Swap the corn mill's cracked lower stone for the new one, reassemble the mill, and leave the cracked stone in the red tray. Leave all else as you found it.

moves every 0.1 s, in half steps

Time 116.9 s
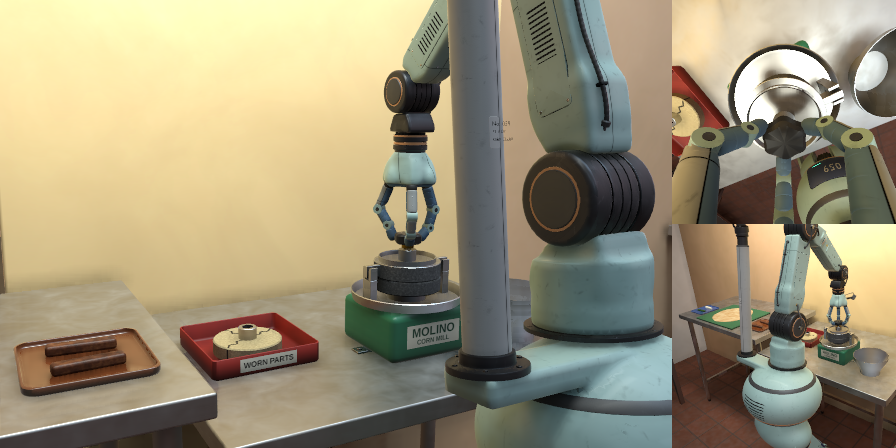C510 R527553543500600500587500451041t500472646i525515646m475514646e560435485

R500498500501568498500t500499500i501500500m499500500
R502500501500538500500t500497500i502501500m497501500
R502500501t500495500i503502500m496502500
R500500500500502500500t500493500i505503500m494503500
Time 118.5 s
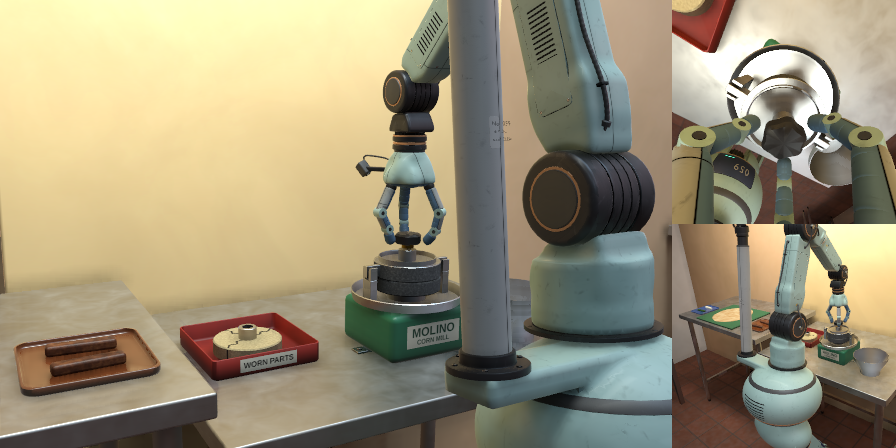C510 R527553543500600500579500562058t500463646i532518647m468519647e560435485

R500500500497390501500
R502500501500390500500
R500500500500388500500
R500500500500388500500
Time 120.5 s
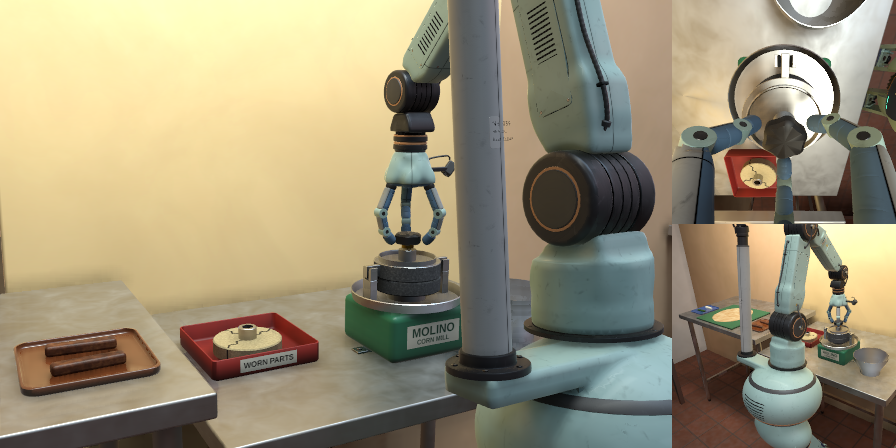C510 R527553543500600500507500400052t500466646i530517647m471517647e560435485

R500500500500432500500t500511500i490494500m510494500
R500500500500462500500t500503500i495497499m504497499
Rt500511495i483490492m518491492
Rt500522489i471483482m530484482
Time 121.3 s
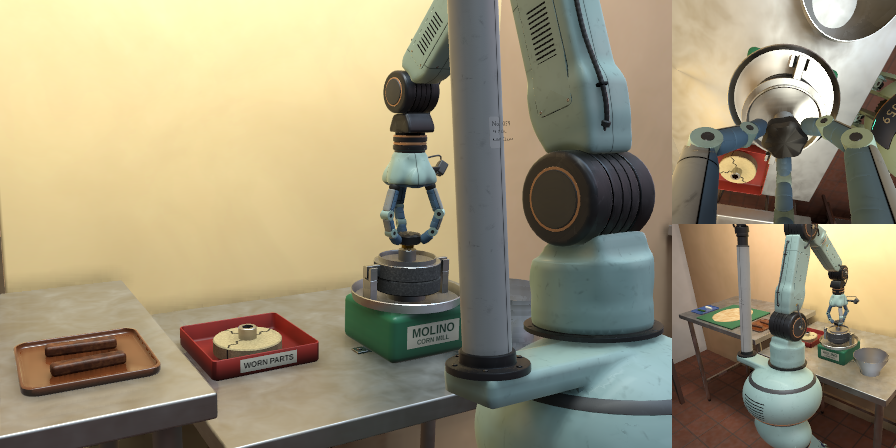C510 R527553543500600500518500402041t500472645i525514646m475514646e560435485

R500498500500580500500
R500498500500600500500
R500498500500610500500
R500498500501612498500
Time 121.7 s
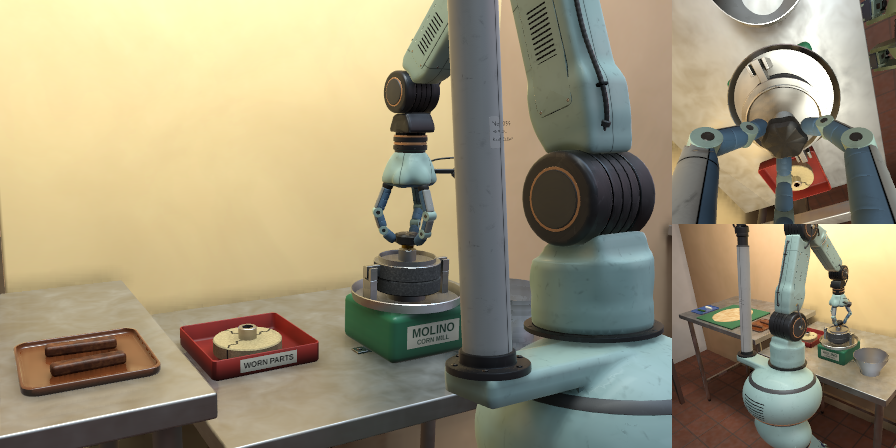C510 R527553543500600500447500415041t500472645i525514646m476514646e560435485

R500498500501612498500
R500498500502610501500
R500498500502612501500
R500498500500610500500
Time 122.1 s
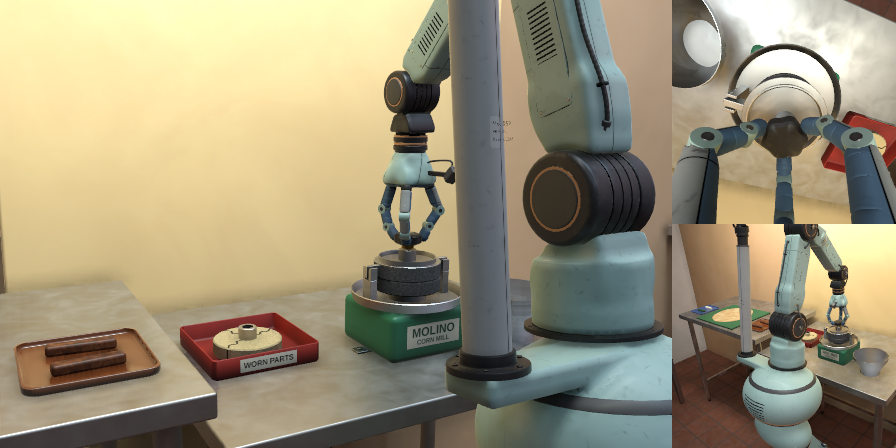C510 R527553543500600500402500482041t500472645i526514646m476514646e560435485

R500498500500612500500
R500498500500612500500
R498498499500612500500
R498498499500612500500
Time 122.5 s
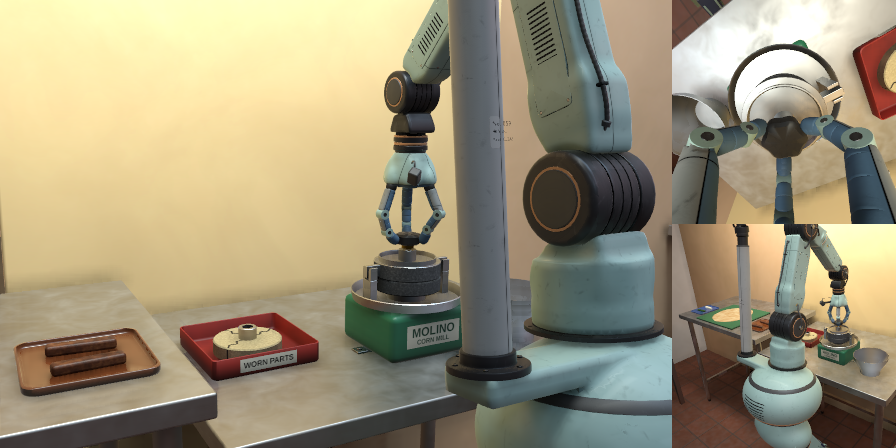C510 R527553543500600500421500561041t500472645i526514646m476514646e560435485

R498498499500612500500
R498498499501610498500
R498498499503612499500
R499498502502612501500
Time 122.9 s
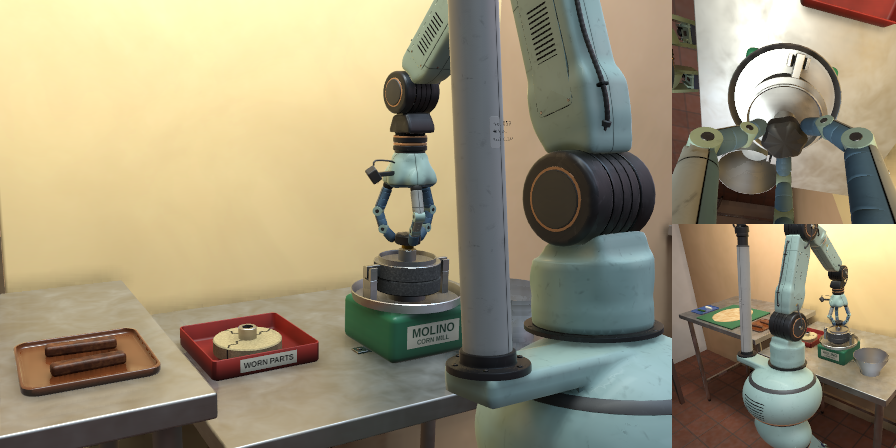C510 R527553543500600500491500600041t500472645i525514646m475514646e560435485

R499498502500612500500
R497498501500612500500i467483479
R497500501502610501500
R499498502502612501500
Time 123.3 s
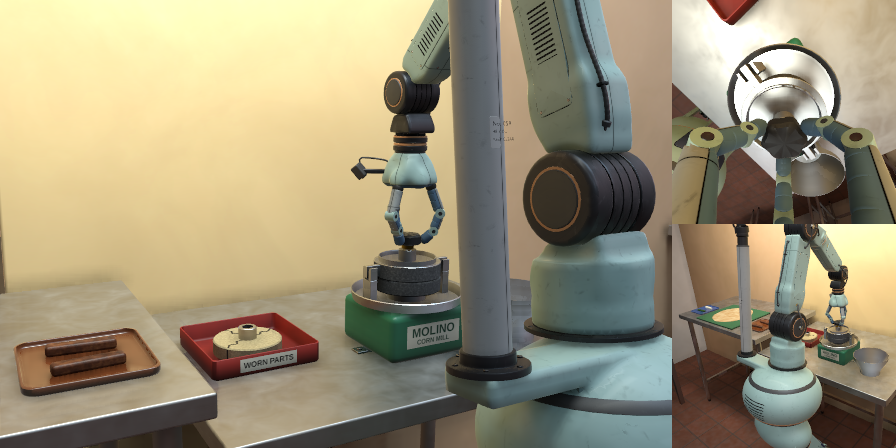C510 R527553543500600500568500574041t500472645i525514646m475514646e560435485

R499498502500614500500
R499500502500612500500
R499498502500610500500
R499498502503612499500
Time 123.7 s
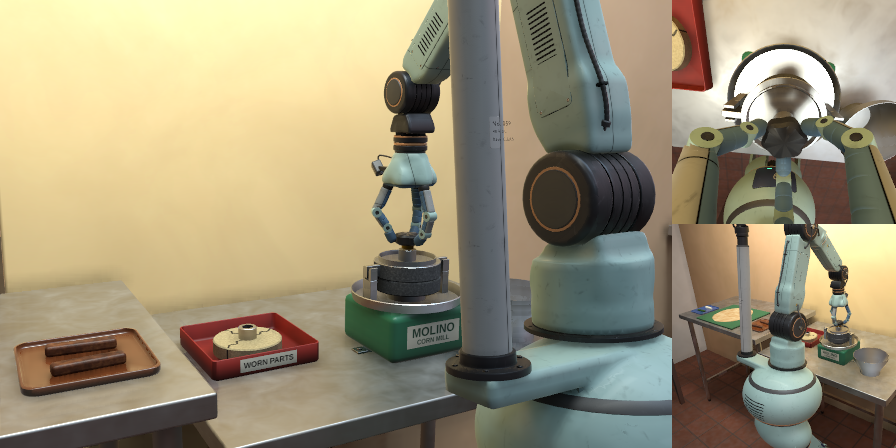C510 R527553543500600500600500499041t500472645i525515646m475514646e560435486

R499500502503612499500
R499498502500608500500t500519492i475486487m526486486
R500498500500590500500t500507498i491495497m510495497
R500500500500568500500t500499500i501500500m499500500
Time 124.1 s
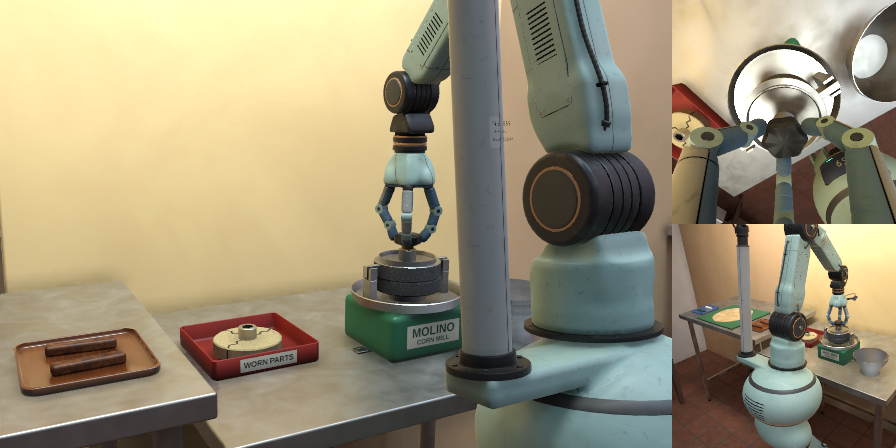C510 R527553543500600500574500433043t500471646i526515646m475515646e560435485

R500500500500536500500t500497500i502501500m497501500
R502500501500512500500t500495500i503502500m496502500
Rt500493500i505503500m495503500
R500500500t500495501
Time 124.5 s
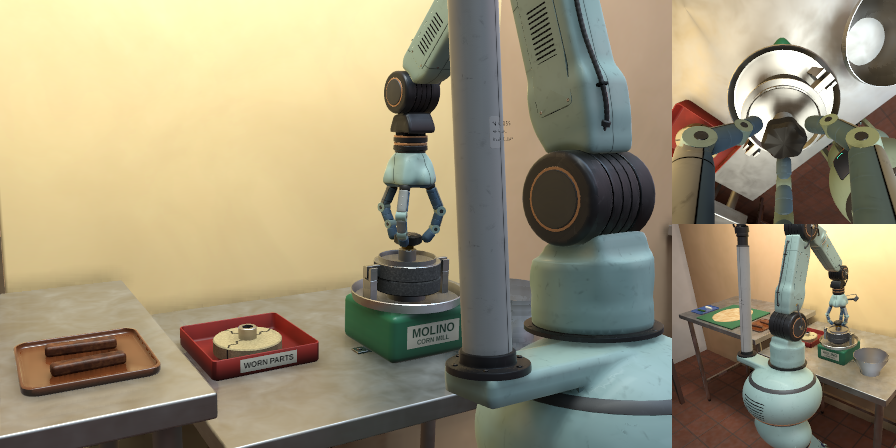C510 R527553543500600500567500426054t500464646i530517646m470517646e560435485

hold
R500500500500496500500
R500500500500476500500
R500500500500448500500
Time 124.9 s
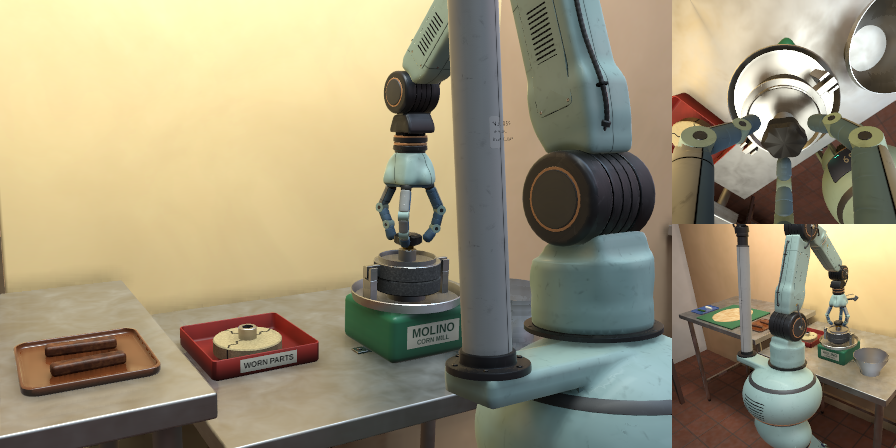C510 R527553543500600500576500435058t500463647i532518646m468518646e560435485

R500500500500420500500
R500500500500400500500
R500500500500390500500
R500500500500390500500
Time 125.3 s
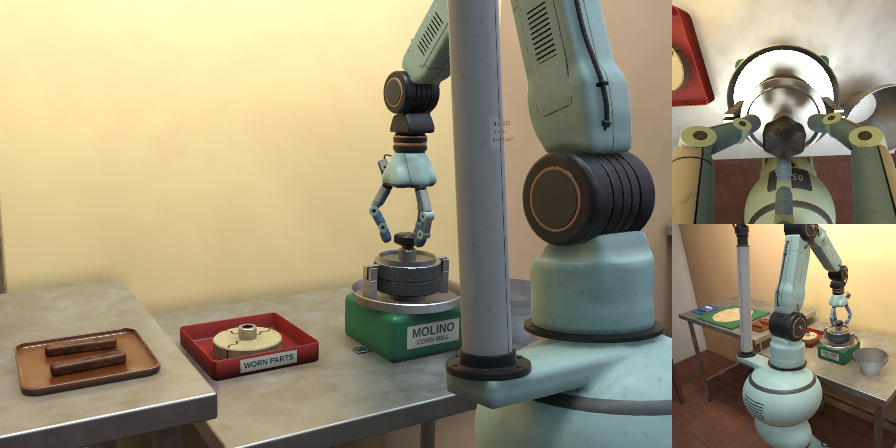C510 R527553543500600500600500504058t500463647i532518646m468518646e560435485

R500500500500390500500
R500500500498390499500
R500500500498388499500
R500500500500388500500
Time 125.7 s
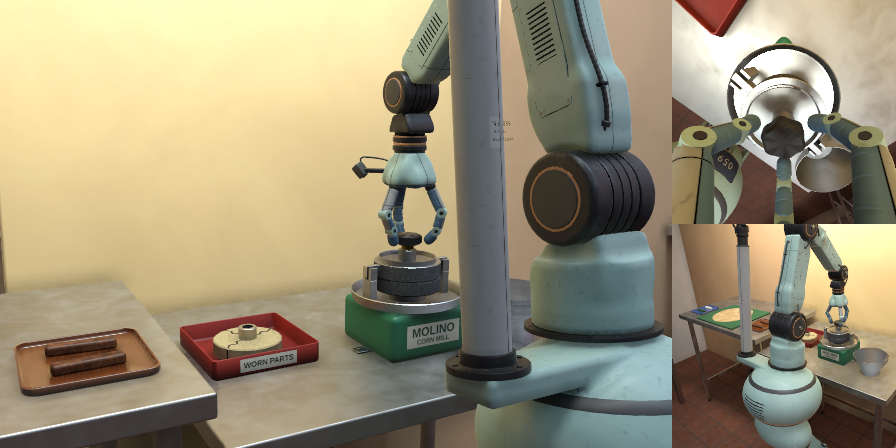C510 R527553543500600500565500576058t500463647i532518646m468518646e560435485

R500500500499390502500
R500500500500388500500
R500500500500388500500
R500500500498388499500
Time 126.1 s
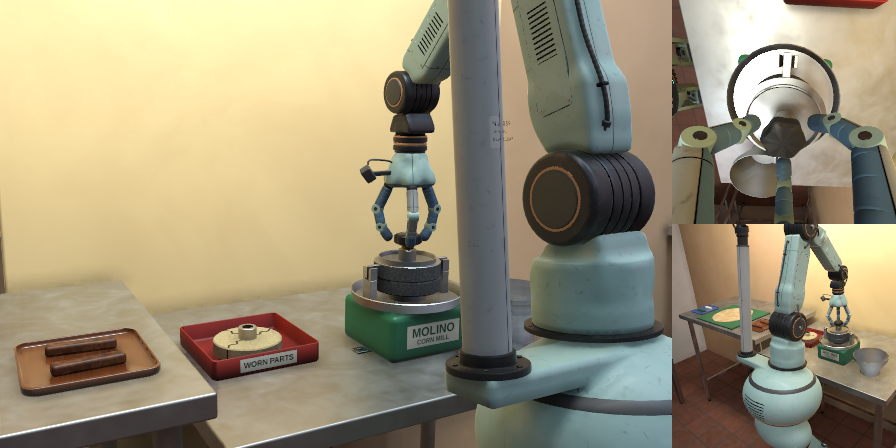C510 R527553543500600500487500599058t500463647i532518646m468518646e560435485

R500500500498390499500
R500500500500390500500
R500500500500388500500
R500500500500388500500
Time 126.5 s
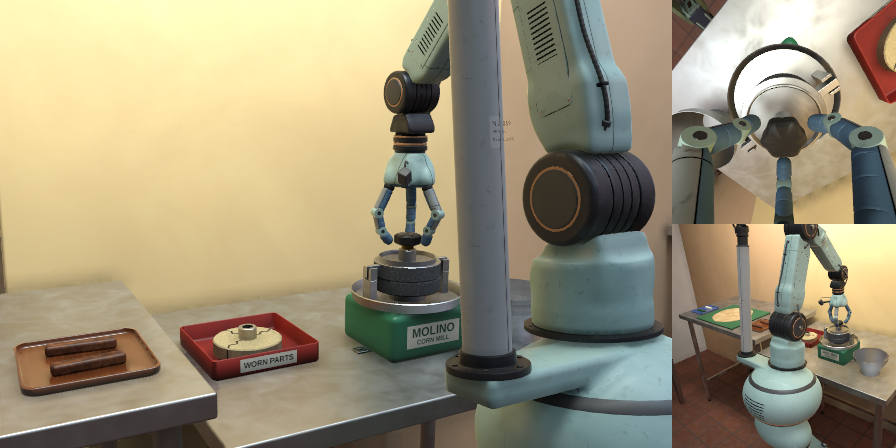C510 R527553543500600500418500558058t500463647i532518646m468518646e560435485

R500500500498388499500
R500500500498388499500
R500500500500390500500
R500500500500390500500
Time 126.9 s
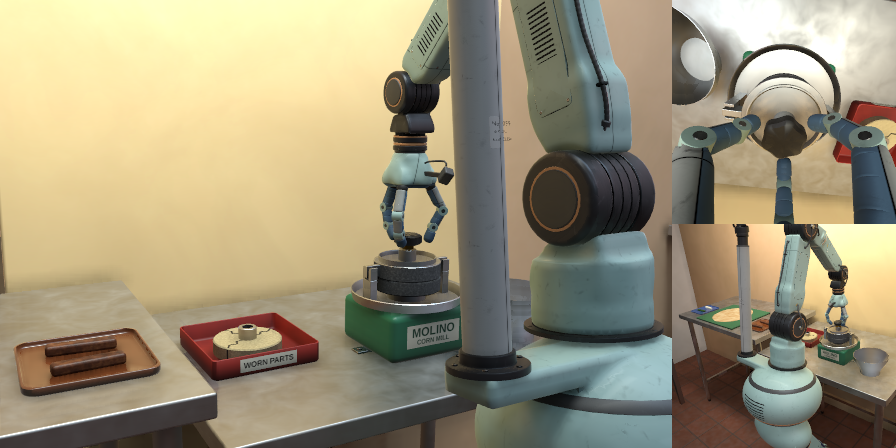C510 R527553543500600500402500478058t500463647i532518646m468518646e560435485

R500500500500390500500
R500500500500388500500
R500500500500388500500
R500500500500390500500
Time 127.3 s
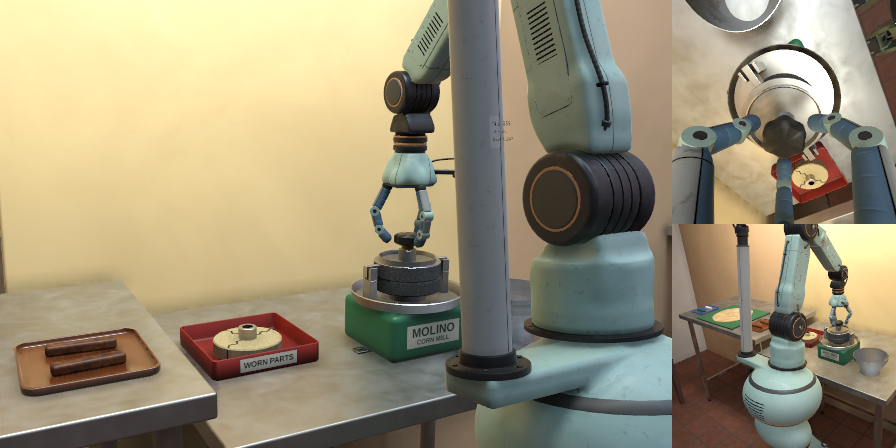C510 R527553543500600500451500413058t500463647i532518646m468518646e560435485

R500500500500390500500
R500500500498392499500t500506500i495497500m505497500
R500500500498410499500t500512500i490494500m510494500
R500500500500432500500t500511500i490494500m510494500
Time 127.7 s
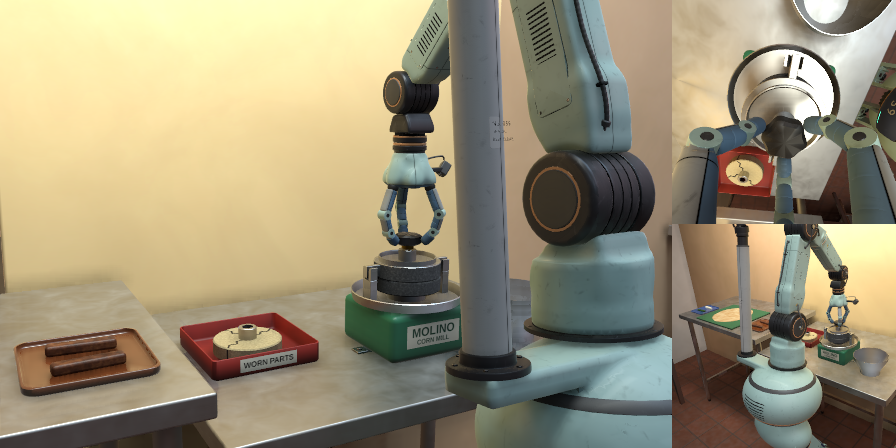C510 R527553543500600500520500402045t500470647i527516647m474515647e560435486

R500500500500462500500t500506498i492495498m508495498
R500500500500488500500t500516493i480488490m520489490
Rt500526486i469481480m532483480
Rt500527486i468481479m533482479
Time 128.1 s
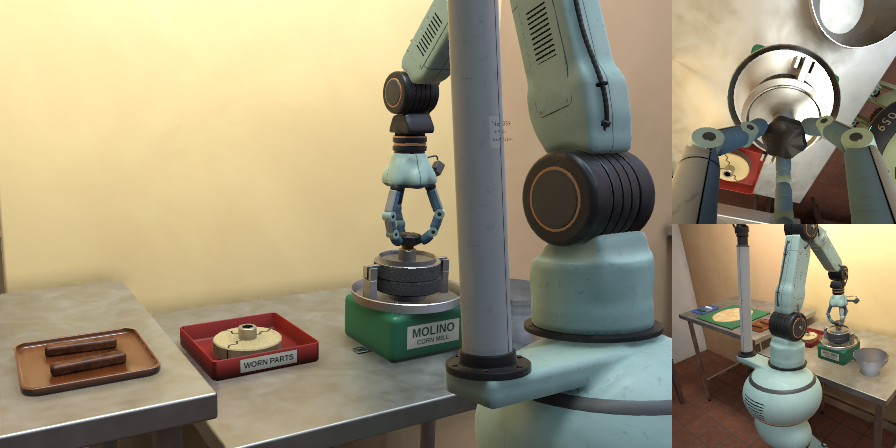C510 R527553543500600500531500405041t500472646i525515646m475514646e560435486

R500498500500504500500i468481479
R500498500500526500500
R500498500502552501500
R500498500502580501500i467481479
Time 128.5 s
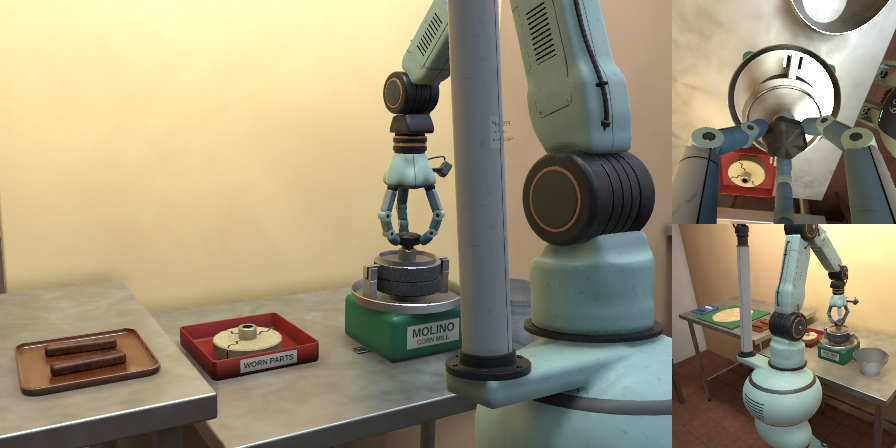C510 R527553543500600500504500400041t500472646i526514646m475514646e560435486

R500498500500600500500
R500498500500610500500
R500498500502612501500
R500498500502612501500
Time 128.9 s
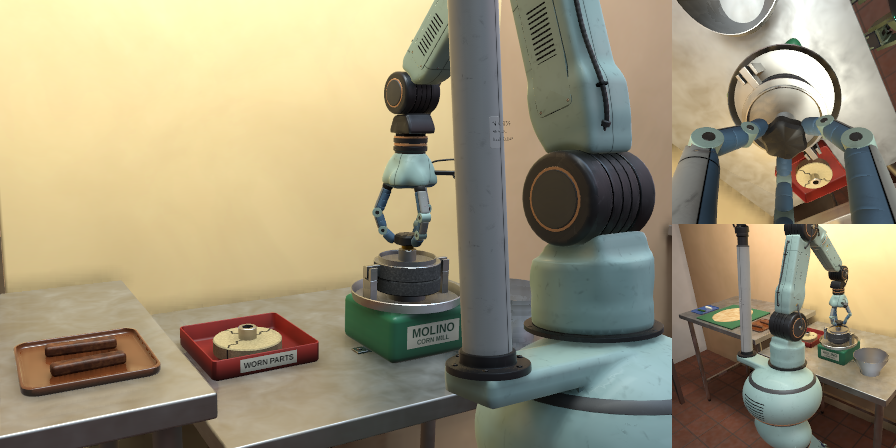C510 R527553543500600500430500428041t500472646i526514646m475514646e560435485

R500498500500612500500
R498498499500612500500
R498498499501610498500
R498498499501612498500
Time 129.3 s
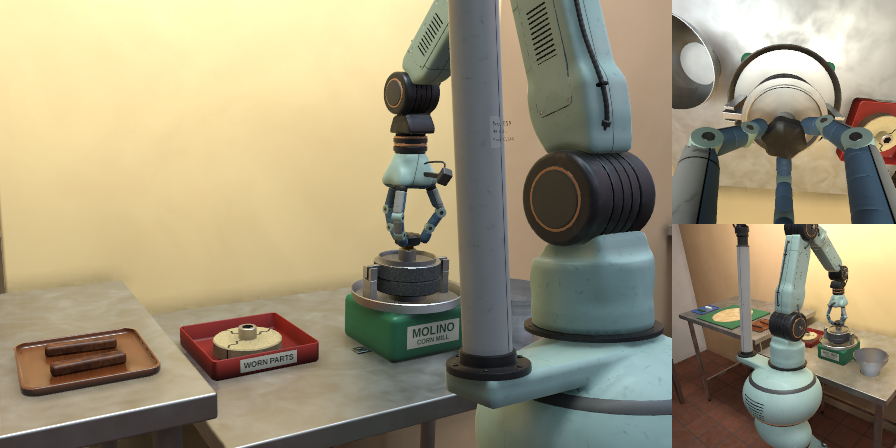C510 R527553543500600500400500503041t500472646i526514646m475514646e560435486

R500498500500612500500
R500498500502610501500
R500498500502610501500
R498498499500612500500
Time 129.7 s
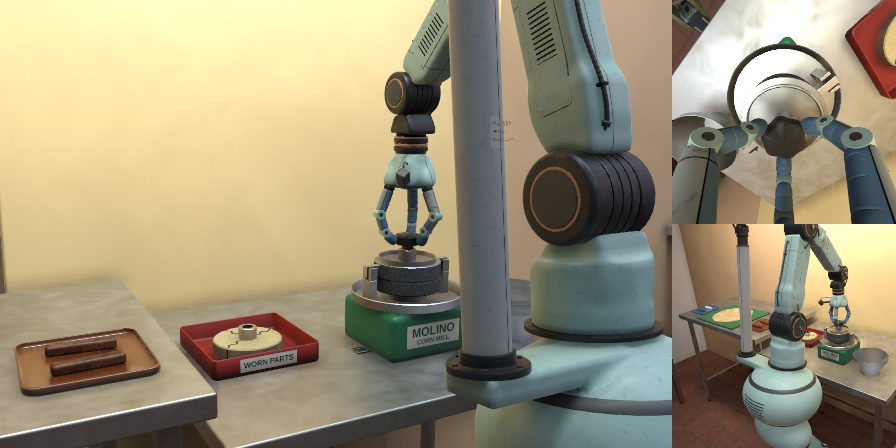C510 R527553543500600500435500576041t500472646i526514646m475514646e560435485

R497498501500610500500
R499498502500612500500
R499498502500612500500
R499498502500612500500
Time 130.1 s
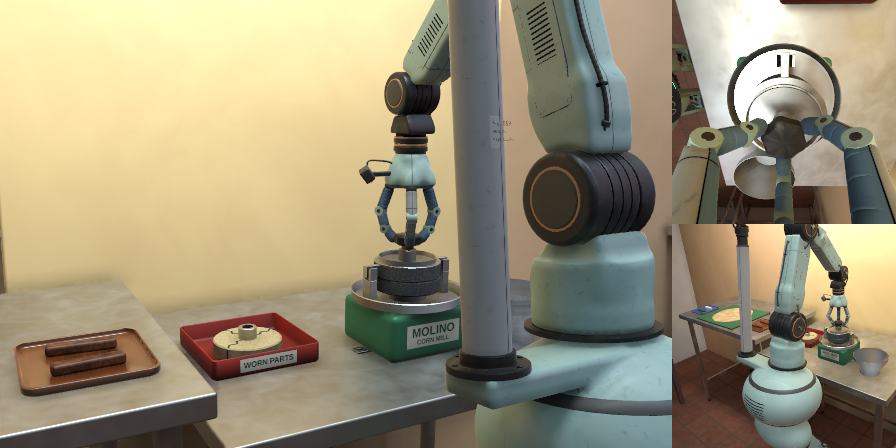C510 R527553543500600500502500600041t500471646i525514646m475514646e560435486

R499498502501612498500
R499498502501614498500
R499498502500610500500
R499498502502610501500
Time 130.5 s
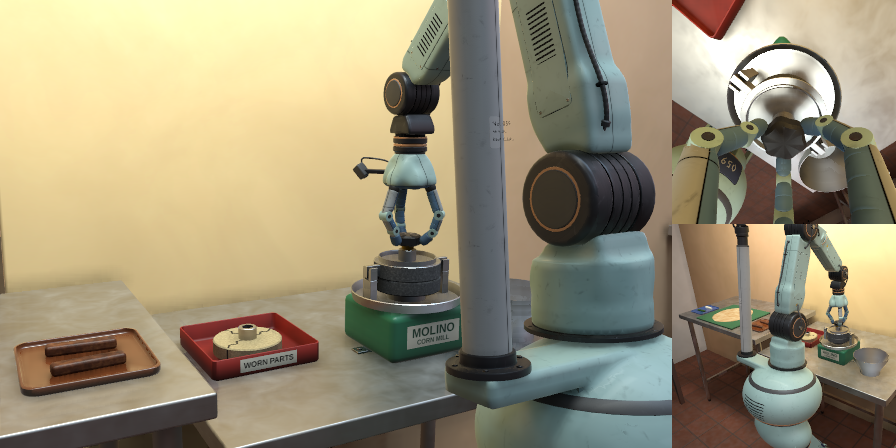C510 R527553543500600500581500558041t500472646i525514646m475514646e560435486

R499498502502612501500
R499498502500612500500
R499498502500612500500
R499498502500610500500
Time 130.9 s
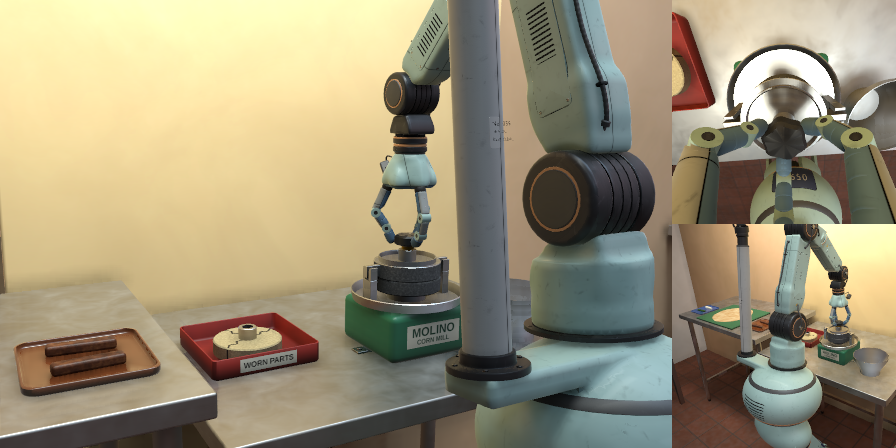C510 R527553543500600500598500478041t500472646i525514646m475514646e560435486

R500498500500608500500t500520491i474486486m526485486
R500498500500590500500t500507498i490495497m509494497
R500498500501568498500t500499500i501500500m499500500
R500498500501538498500t500497500i502501500m497501500
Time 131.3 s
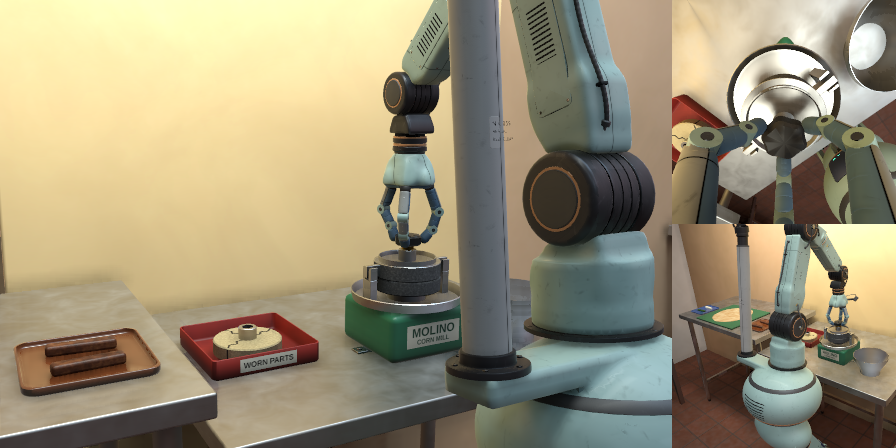C510 R527553543500600500568500427045t500470646i527515646m474515646e560435486

Rt500495500i504502500m496502500
Rt500494500i505503500m495503500
Ri504503500
Ri502502500
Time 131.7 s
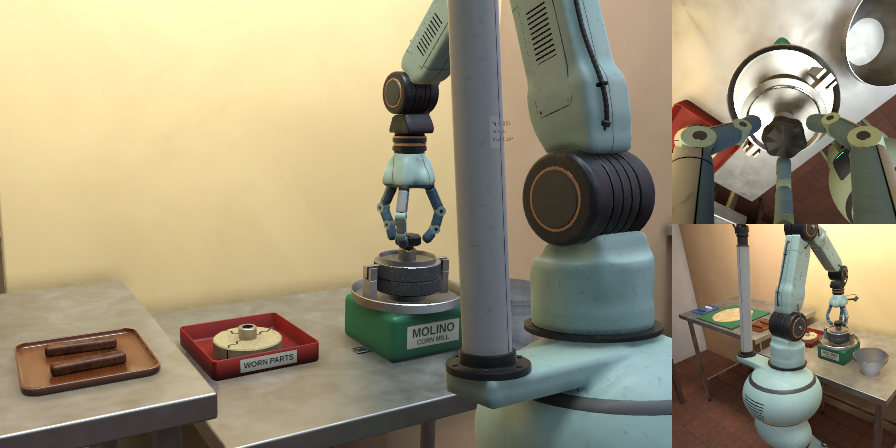C510 R527553543501600500567500426056t500464646i532518646m469518646e560435486

R500500500500496500500
R500500500500476500500
R500500500499448502500
R500500500499420502500
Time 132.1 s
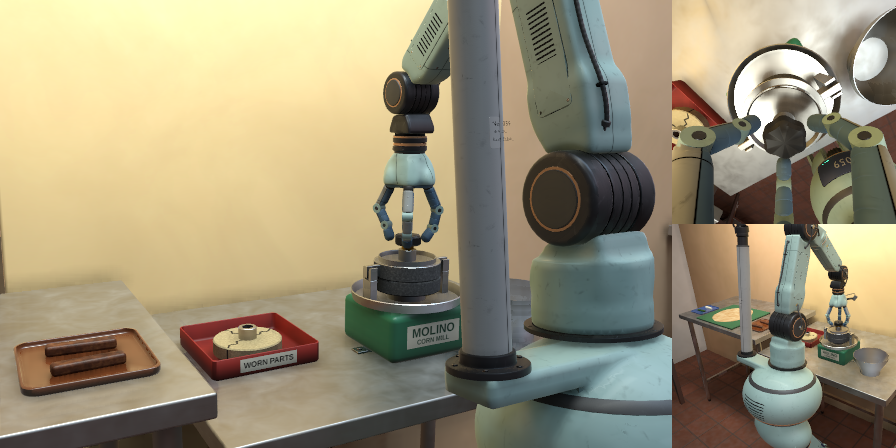C510 R527553543500600500585500447057t500463646i532518646m468518646e560435486

R502500501500398500500
R500500500500390500500
R500500500500388500500
R500500500500390500500
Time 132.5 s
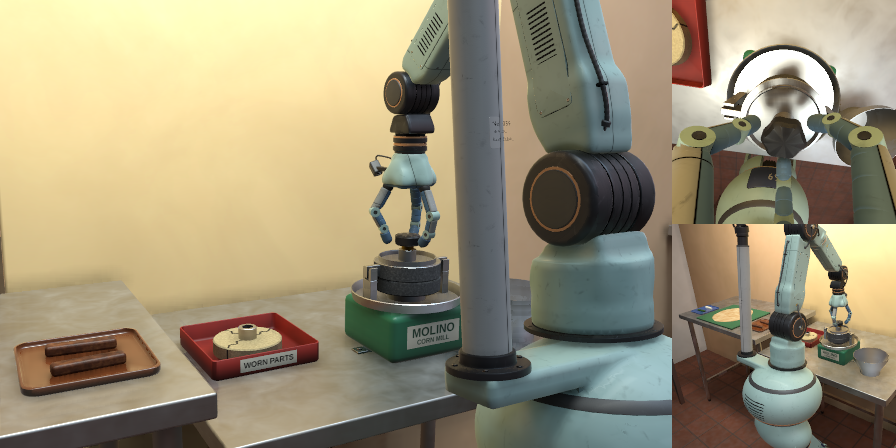C510 R527553543500600500597500524057t500463646i532518646m468518646e560435485

R500500500500388500500
R500500500498386499500
R500500500498388499500
R500500500500388500500
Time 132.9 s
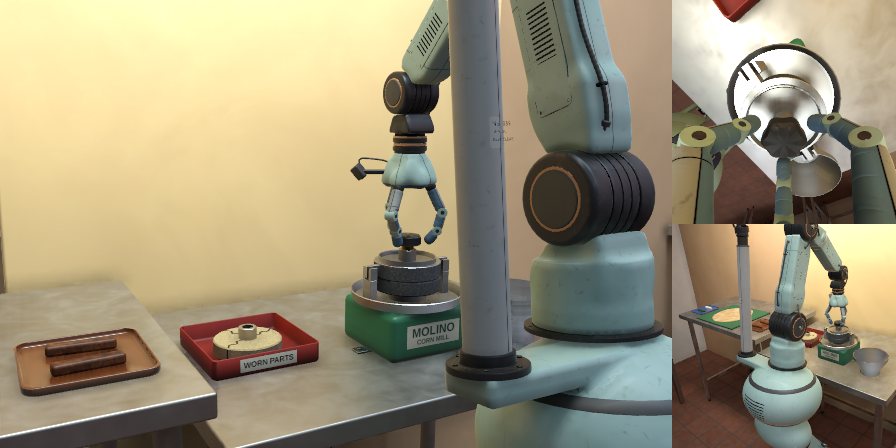C510 R527553543500600500547500588057t500463646i532518646m468518646e560435486

R500500500500388500500
R500500500498386499500
R500500500498386499500
R499500502499388502500
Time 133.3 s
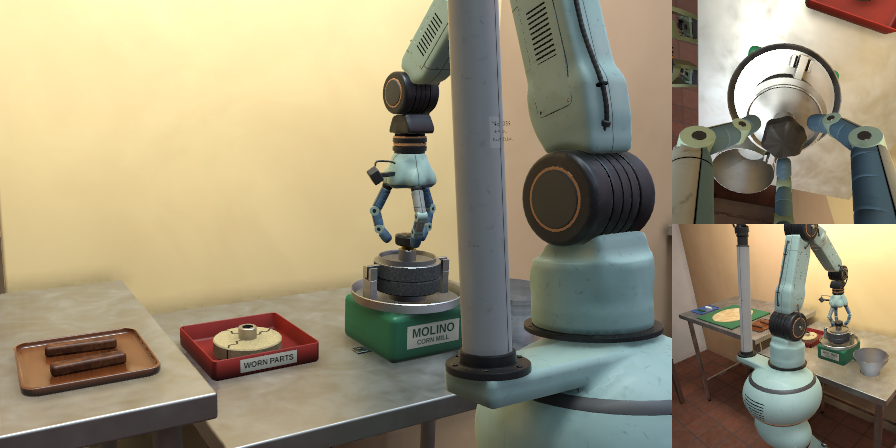C510 R527553543500600500465500594057t500463646i532518646m468518646e560435486

R500500500499388502500
R500500500500388500500
R500500500500386500500
R500500500500386500500
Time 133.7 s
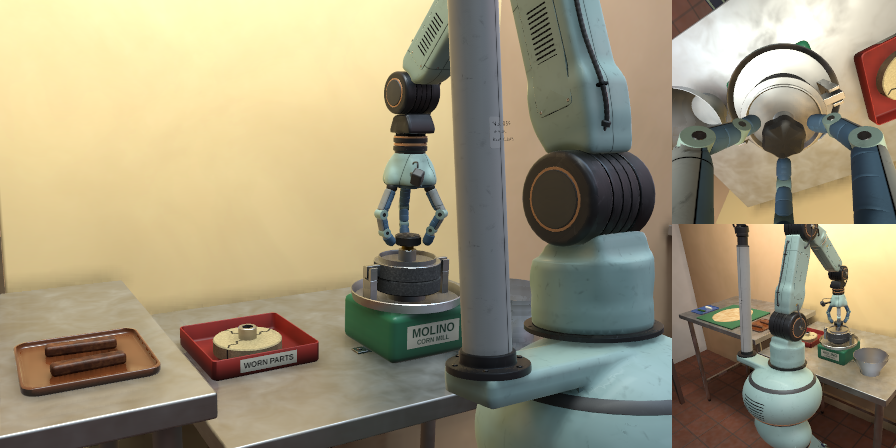C510 R527553543500600500412500547057t500463646i532518646m468518646e560435485

R500500500500388500500
R500500500500390500500
R500500500501388498500
R500500500501388498500
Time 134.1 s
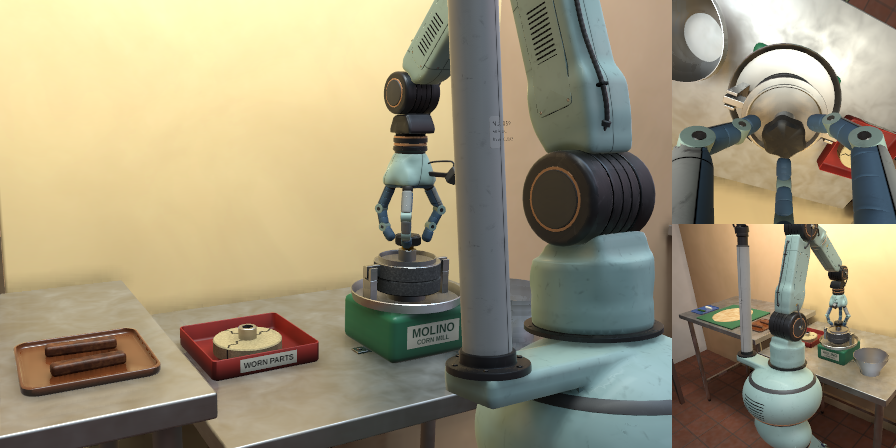C510 R527553543500600500411500455057t500463646i532518646m468518646e560435485

R500500500498390499500t500505500i495498500m505497500
R500500500498410499500t500511500i490494500m510494500
R500500500500432500500t500511500i490494500m510494500
R500500500500462500500t500502501i499499500m501500500
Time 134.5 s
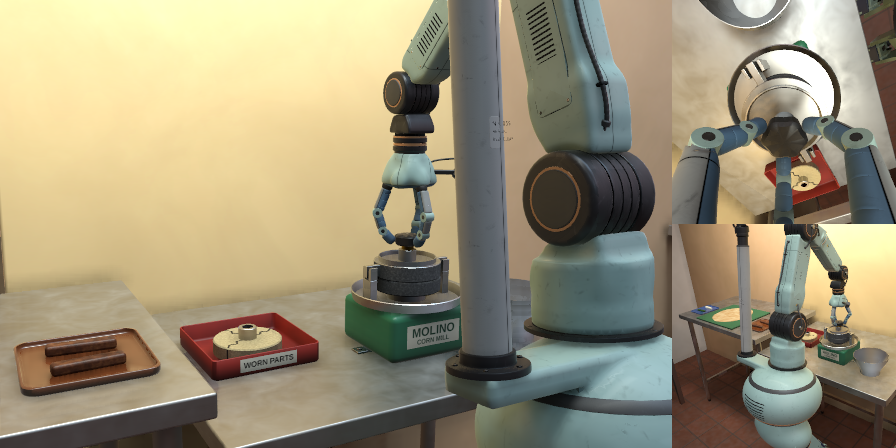C510 R527553543500600500452500412044t500470647i526515647m474515647e560435486

Rt500509496i487492494m513493494
Rt500520490i474485485m526486485
Rt500527486i466480478m534481478
R500500500500504500500t500526487i468481479m533482479
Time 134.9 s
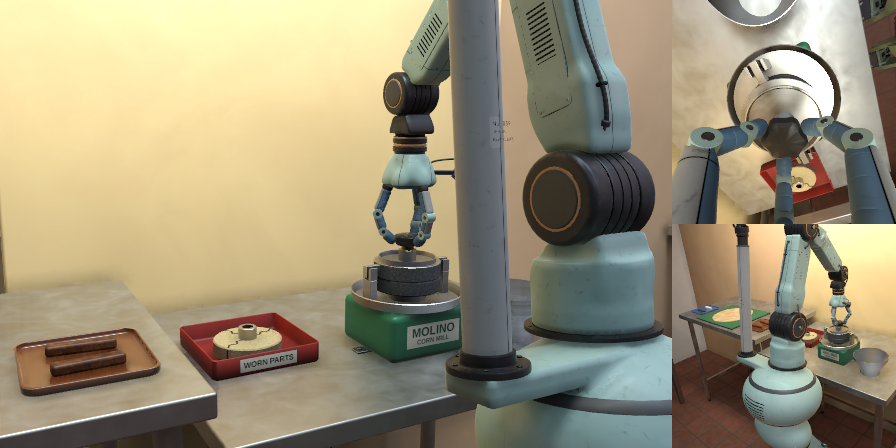C510 R527553543500600500453500412041t500472645i525515646m475514646e560435486

R500498500500524500500i468481480
R500498500502546501500t500525488m532481480
R500498500502572501500
R500498500500592500500
